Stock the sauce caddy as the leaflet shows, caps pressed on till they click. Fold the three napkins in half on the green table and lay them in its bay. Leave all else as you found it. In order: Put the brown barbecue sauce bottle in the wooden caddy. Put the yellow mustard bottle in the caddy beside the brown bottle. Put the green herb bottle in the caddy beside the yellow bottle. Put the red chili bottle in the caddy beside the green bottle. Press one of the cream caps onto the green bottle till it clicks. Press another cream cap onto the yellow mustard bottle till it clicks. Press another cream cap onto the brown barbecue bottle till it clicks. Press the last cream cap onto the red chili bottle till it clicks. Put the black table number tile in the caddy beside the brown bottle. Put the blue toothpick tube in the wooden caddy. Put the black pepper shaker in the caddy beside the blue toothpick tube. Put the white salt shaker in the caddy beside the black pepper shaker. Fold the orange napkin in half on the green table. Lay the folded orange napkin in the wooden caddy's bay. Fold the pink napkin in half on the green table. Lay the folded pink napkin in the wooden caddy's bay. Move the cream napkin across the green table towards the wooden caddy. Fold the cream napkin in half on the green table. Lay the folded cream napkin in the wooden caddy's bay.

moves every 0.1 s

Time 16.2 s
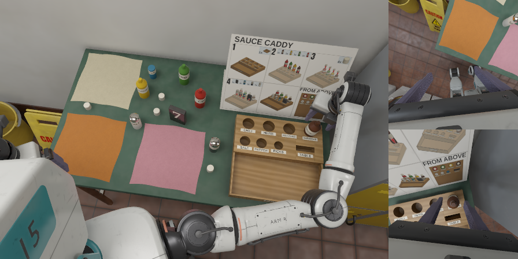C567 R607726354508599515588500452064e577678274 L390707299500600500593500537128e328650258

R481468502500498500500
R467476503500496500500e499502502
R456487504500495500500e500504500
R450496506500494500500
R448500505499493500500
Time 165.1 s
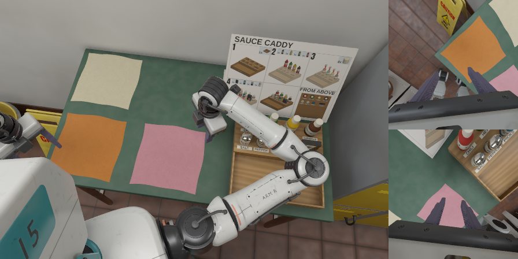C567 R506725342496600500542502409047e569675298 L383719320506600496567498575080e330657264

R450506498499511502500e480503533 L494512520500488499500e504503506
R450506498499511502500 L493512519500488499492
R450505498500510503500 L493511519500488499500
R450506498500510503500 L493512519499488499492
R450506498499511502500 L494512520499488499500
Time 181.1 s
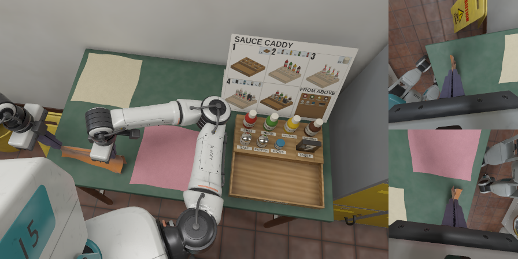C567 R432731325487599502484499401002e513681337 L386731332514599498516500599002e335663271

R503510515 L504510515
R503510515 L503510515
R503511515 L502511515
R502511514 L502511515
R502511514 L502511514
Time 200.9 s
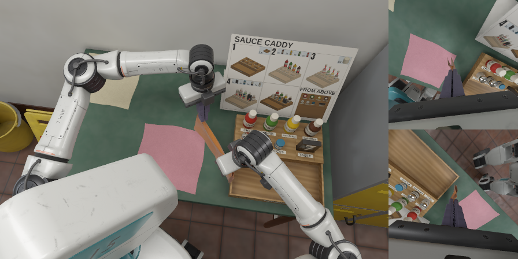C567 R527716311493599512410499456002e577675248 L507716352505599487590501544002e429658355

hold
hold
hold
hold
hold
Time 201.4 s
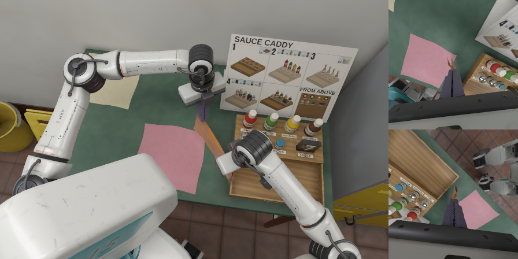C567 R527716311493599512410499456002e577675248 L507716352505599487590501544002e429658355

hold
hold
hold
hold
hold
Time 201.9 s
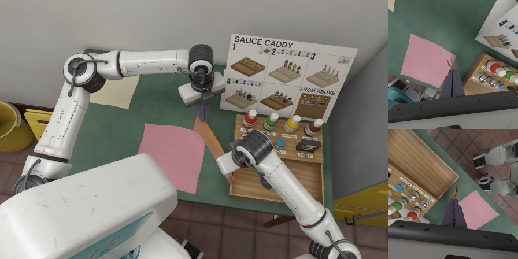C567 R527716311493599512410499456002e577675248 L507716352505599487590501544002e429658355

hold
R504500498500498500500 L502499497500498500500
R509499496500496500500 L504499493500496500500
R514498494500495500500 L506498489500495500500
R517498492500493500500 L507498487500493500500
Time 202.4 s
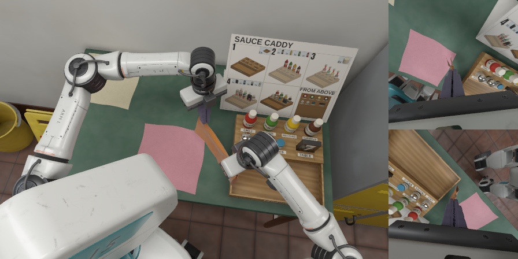C567 R531716309492599512413499451002e579675245 L509716349506599487587501549002e430658355

R520498491500491500500 L508498484500491500500
R523498490500490500500e507496480 L509497481500490500500e503499498
R525497490500490500500e507491478 L511497480500490500500e508496496
R524497490500490500500e506493480 L511498480500490500500e509494495
R524497491500489500500 L511497480500489500500e509492494
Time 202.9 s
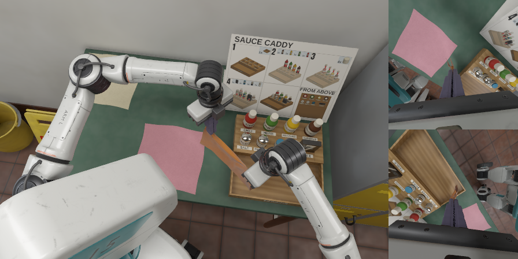C567 R544715304490599510424499435002e583673234 L514715338508599489577501564002e434655353

R524497491499489500500 L511497480499489499500
R523498491499490499500 L512497479499490500500
R523498491500490499500 L512498479500490500500
R524498492500490500500 L513498480500489500500
R523498493500490500500 L513498480500489499500
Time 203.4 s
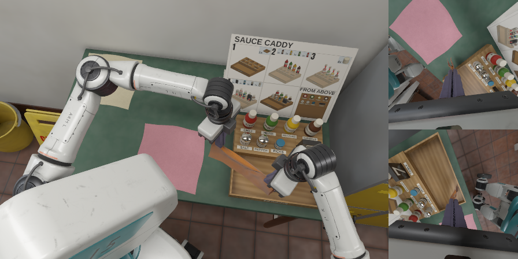C567 R557713299488599508438499421002e584674226 L521713327510599491562501579002e441652349

R523498494500490499500 L513498481500490499500
R523499495500489499500e501495492 L514499482500490500500e507498494
R523500497500490500500e501491493 L515499483499490500500e516496489
R523500498500490500500e500493497 L515500483500490500500
R523500498500490499500 L516500484500490500500
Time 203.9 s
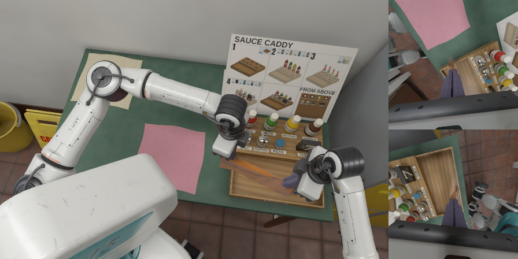C567 R570713297487599505455499410002e585671223 L529713317512599493545501589002e449650343

R523500499500490499500 L517500485500490500500
R522501500500490500500 L517501486500490500500
R522502501500490500500e499496503 L517502486500491499500
R522501501500491499500e499491501 L517501486500491499500
R522500501500491499500 L517501486500490500500
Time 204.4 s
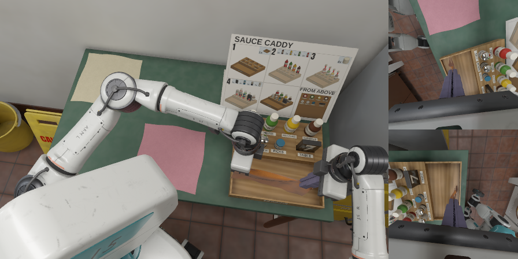C567 R582713297486599502473499404002e584670224 L539713309513599495527501596002e458649335

R521502501500490499500 L518502487500490500500
R520506501500491499500 L517506487500491499500
R514511501500494500500 L512510491500494499500
R506515500500497500500 L506515496500497499500
R502514500 L502514499
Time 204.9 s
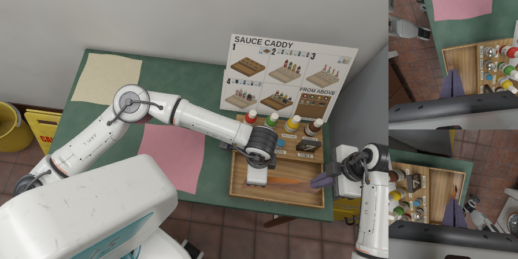C567 R591718297486599500487499401002e584671226 L546718303514599497514501599002e465651329

R501510500 L500510500500500500500
R500505500 L500505500
hold
hold
hold
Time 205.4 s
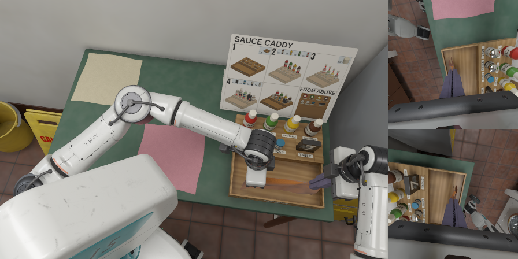C567 R591720297486599501487499401002e584672226 L546721303514599497514501599002e465652329

hold
hold
hold
hold
R499500496 L499500495
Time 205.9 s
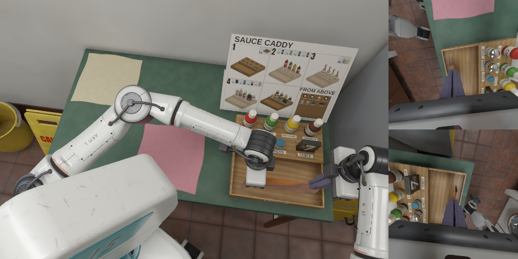C567 R591720297486599501487499401002e584672226 L546720303514599497514501599002e465652329

R499500491 L497500491
R499503491 L497502491
R499506495500499500500 L498505495
R501509500 L499509500
R502510504 L500511505
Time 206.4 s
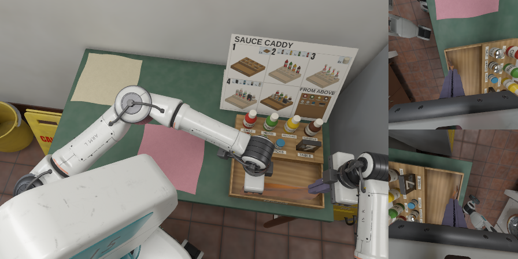C567 R591723294486599501487499401002e585673222 L545723300514599497514501599002e465652329

R502511508 L500511508500499501500
R502511510 L501511510
R502510511 L501510511500500500500
R502510512 L501509513
R502510513 L501510513
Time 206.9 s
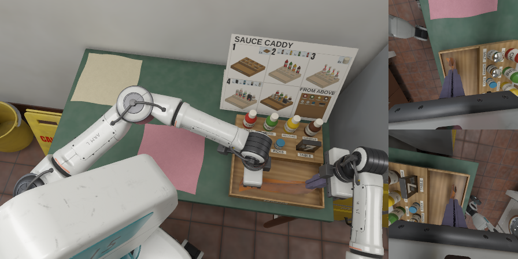C567 R592729300486599500487499401002e584675227 L546728306514599497513501599002e465656331

R502510512 L502510513
R502510511 L502510512
R502511511 L501511511
R502512512 L501512511
R502512511 L501512511
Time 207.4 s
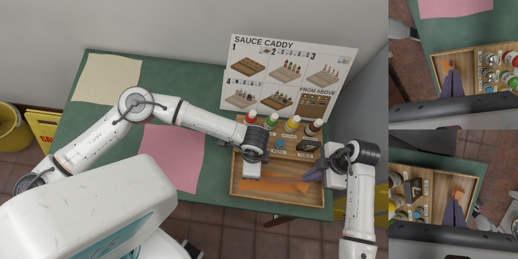C567 R592735306486599500487499401002e583677234 L547735312514599497513501599002e465660333

R502512510 L501512510
R502512510 L501512510
R502512510 L501512510
R502512510 L501512510
R502513510 L501513510
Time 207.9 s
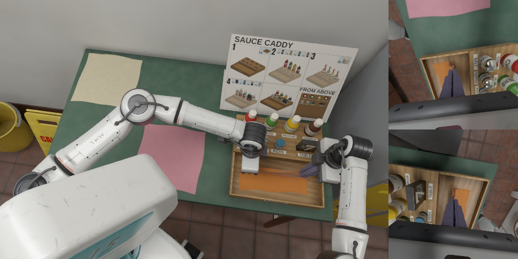C567 R593742312486599500487499401002e581679240 L547741318514599497513501599002e465665334

R502513509 L501513510
R502512509 L501512510
R501511510 L501511510
R501510508 L501510508
R501507506 L500507505
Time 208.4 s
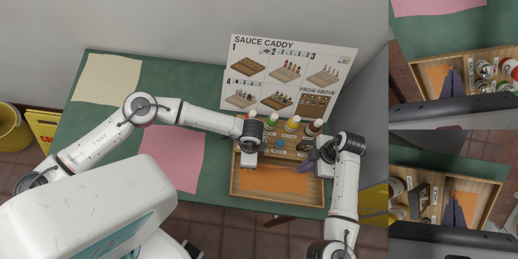C567 R594748317486599500487498401002e578682246 L548748323514599497513501599002e465669335

R501503503 L500504503
hold
hold
hold
L500499502
R501500501500500500516 L500499504500500500516
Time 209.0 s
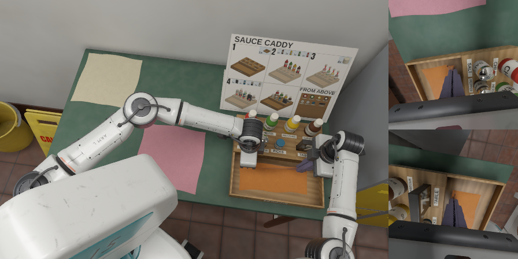C567 R594749318486599501487499401002e578682247 L548749324514599497513501599002e465670335

L500500504
L500500503
R500496500 L500496501
R500492500500500500514 L500492500500500500526
R500488500 L500488500
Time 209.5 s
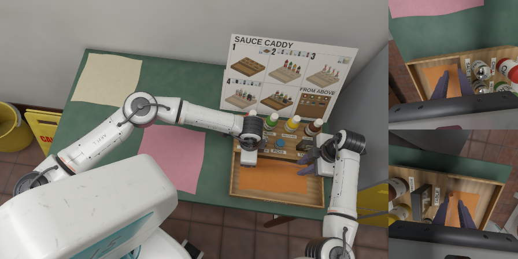C567 R594747318486599500487499401032e578681247 L548748324514599496514502599032e465669335

R500485500 L501484505
R499486500 L501483504
R499489500 L501485504
R499494500 L500493500
L500498500
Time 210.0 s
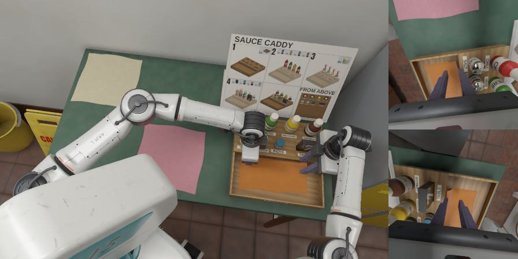C567 R594741318486599501487499401032e578679247 L548741326514599497513501599032e464666335

hold
hold
R496497500500501500500 L496498499
R492494499 L492494499501501500500
R488491499501502500500 L487491499
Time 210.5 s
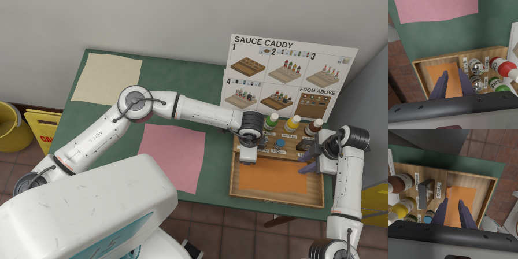C567 R592739318486599501486499401032e578678246 L546739325514599498514500599032e463664336

R483489499501502500500 L482490499500502500500
R477491500501502500500 L477491500
R472494502501501500503 L472493502500501501503e476486516
R466497503500501500500 L465497503
R461499504 L460500504
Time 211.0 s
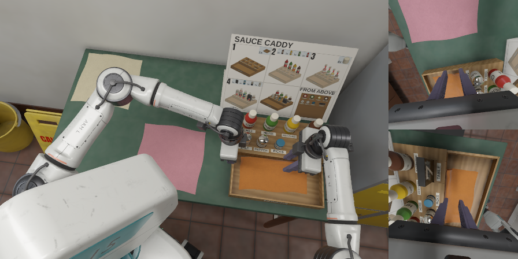C567 R576736318487599503483501401032e580677242 L530736326514599498516499599035e450658345

R457501506 L457502505
R454502506500499501505 L455501506
R453502505 L453501505
R454501505500500501507 L453502505500500501504
R454501506 L453502506
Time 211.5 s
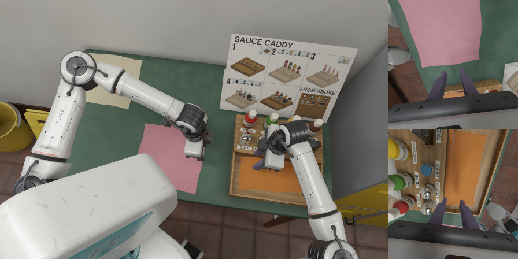C567 R551736322487599503484501401039e578679246 L504737329514599498516499599039e428655355

R454502506 L453502506
R453502506e490498519 L453502506e456497505
R453501506500499500503 L453502505500499501500
R453500506 L453501505
R454502505 L453502506500500501504
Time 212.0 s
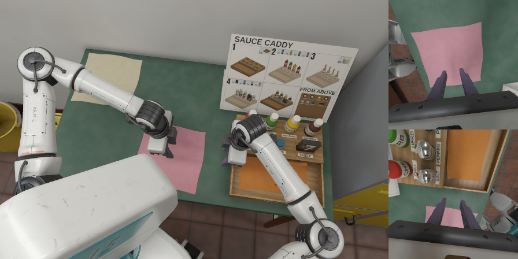C567 R524737325487599503484501401042e572679257 L478737332514599499515499599039e402655357

R455503506 L454503506
R456506506 L456505505499500501505
R462513504 L462513504
R471519503500500501503 L470520503
R481523502 L480524502e482511495
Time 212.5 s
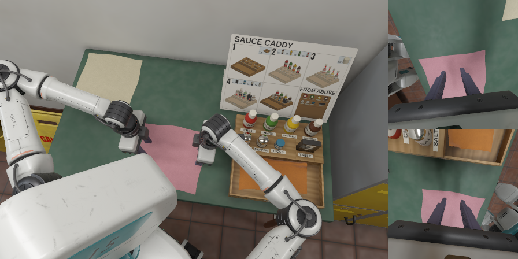C567 R504744327486599502484500401042e563682268 L457744334514599498515500599044e377662352

R488525501 L488524501e492508498
R493522501 L492522501e496508499
R495518501 L495518501e498507500
R496513501 L497512501
R497509500 L498508500
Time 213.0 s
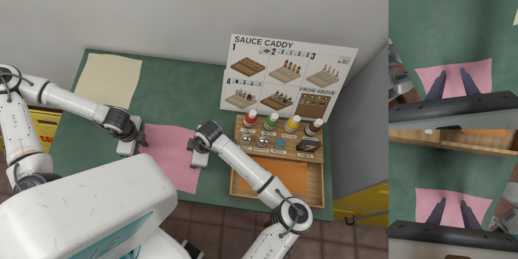C567 R500754327486599502484500401045e560687270 L454754334514599498515500599044e374666352

L498505500
hold
hold
hold
R500501498 L500501499
R499504495 L500502498
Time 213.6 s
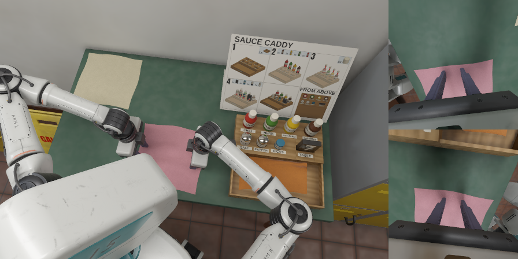C567 R500755327486599503484500401045e560688270 L453755334514599498515500599044e374667352

R499505495 L500503498
R499505497 L500503499
R499505499499500500497 L501503499
L501503500
R500504498500500500500
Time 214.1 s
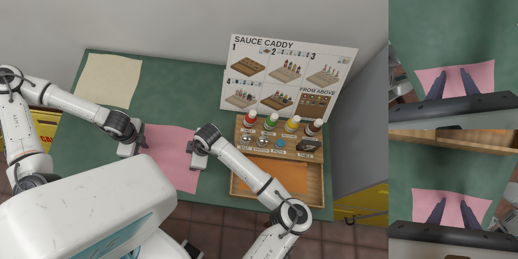C567 R500756326486599502484500401042e560689270 L453756333513599498515500599044e375667352

R500504499
hold
hold
R500503500500500500495 L500503500500500499492
hold
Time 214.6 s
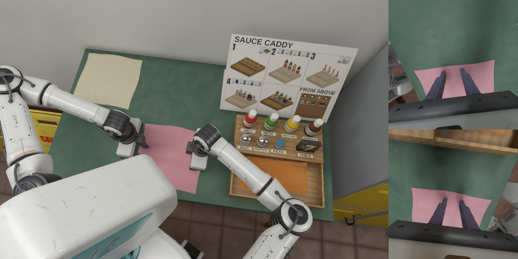C567 R500756325486599502484500401037e561689269 L453756333514599498516500599042e374668352

hold
R500504501 L500502501
R500504501500500500493 L500502501501499500494
hold
L500503501500500500500
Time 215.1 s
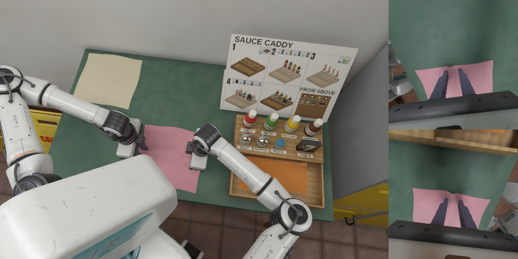C567 R500756325487599502484500401031e560689270 L453756333514599498515500599031e374668352

hold
R500504501500500500494 L500503501500500500493
hold
hold
hold
R500504500500500500493 L500503501500500500494
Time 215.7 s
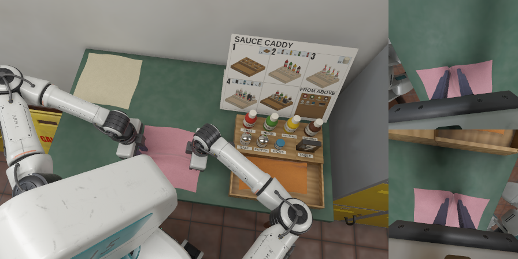C567 R500756325487599502484500401019e560689270 L453756333514599498515500599019e374668352

hold
hold
hold
R501504501500500501494 L500503501500500500493
hold
R501504501500500500500
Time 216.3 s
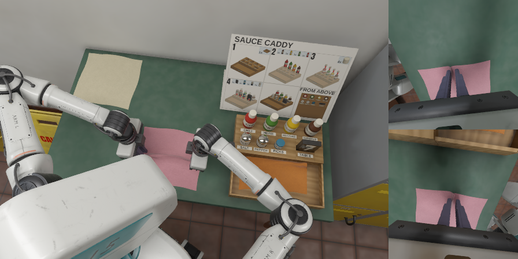C567 R500756325486599502484500401013e560689269 L453756333514599498515500599012e374668352

hold
R501505501500500500493 L500503501500500500494
R501504501500500500493 L500503501500500500494
L500503502
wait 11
L500502502
hold
L500503502501500500495
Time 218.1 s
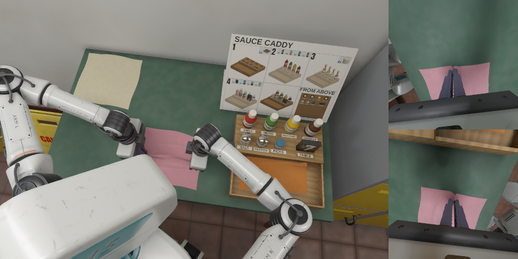C567 R500756326486599502485500401006e560689269 L453756333514599498515500599004e374668352

hold
hold
L500503502500500500500
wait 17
L500504502
hold
L500503502
hold
hold
hold
hold
hold
hold
hold
hold
hold
hold
hold
hold
R502499500 L501498501
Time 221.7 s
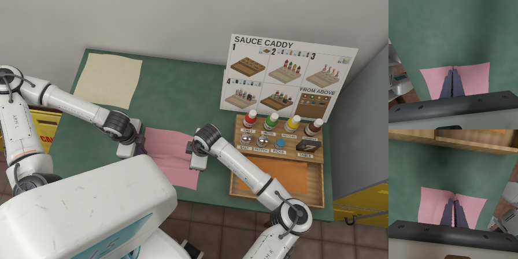C567 R500756325486599502485500401006e560689269 L453756333514599498515500599002e374668352

R503494499 L501492501
R503487499500500500490 L502486499
R503483498 L502482497
R504481497 L504481497
R505481496 L505482496
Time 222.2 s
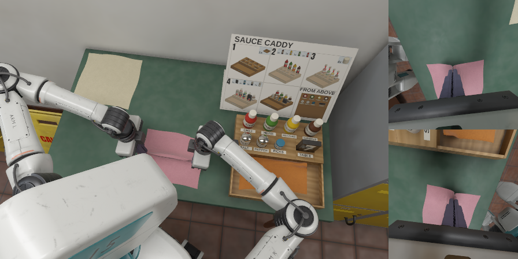C567 R501748324486599502485500401002e562685268 L455747332514599499515499599002e374665352

R507481495 L507482494
R508482493 L508482493
R509482491 L510482492
R510482490 L511483490e514486503
R512483489 L511483489e516485502
